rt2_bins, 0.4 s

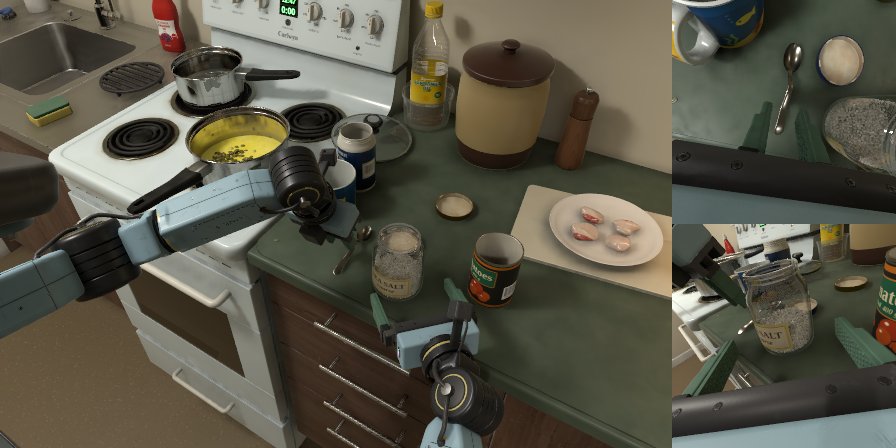R 602 -88 45, 68 72 -15, 73 -69 0, 110. L 641 74 53, 43 -2 -90, 4 -100 4, 28. Camera 98 -324 700, 59 44 -67, 56 -83 -5

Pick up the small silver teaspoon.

0 128 128 128 128 128 128 0 118 126 117 108 172 124 191
